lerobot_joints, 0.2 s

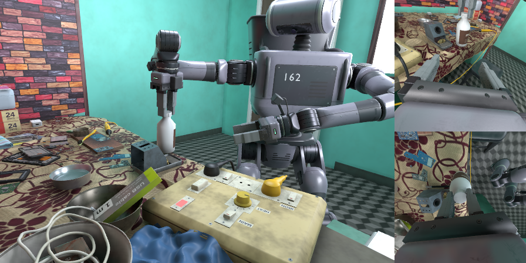R joints 88 84 -70 103 -87 111 141, 353 -480 896, -6 -4 -100, -85 53 3, 30. L joints 80 -1 -102 84 -39 6 -62, 364 -254 837, -5 -96 -26, -100 5 0, 94. Torso joints 232. Camera 1110 -328 1053, -96 -7 -28, -8 100 3
{"right_j1.pos": 87.8, "right_j2.pos": 84.1, "right_j3.pos": -70.2, "right_j4.pos": 103.2, "right_j5.pos": -87.2, "right_j6.pos": 111.1, "right_j7.pos": 141.1, "right_grip.pos": 32, "left_j1.pos": 79.9, "left_j2.pos": -1.0, "left_j3.pos": -101.6, "left_j4.pos": 84.3, "left_j5.pos": -38.5, "left_j6.pos": 6.3, "left_j7.pos": -61.9, "left_grip.pos": 100, "t1.pos": 232.5}

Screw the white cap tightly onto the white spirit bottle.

{"right_j1.pos": 86.6, "right_j2.pos": 85.1, "right_j3.pos": -70.8, "right_j4.pos": 104.0, "right_j5.pos": -87.9, "right_j6.pos": 109.0, "right_j7.pos": 141.8, "right_grip.pos": 22, "left_j1.pos": 79.9, "left_j2.pos": -1.0, "left_j3.pos": -101.6, "left_j4.pos": 84.4, "left_j5.pos": -38.5, "left_j6.pos": 6.3, "left_j7.pos": -61.9, "left_grip.pos": 100, "t1.pos": 232.5}
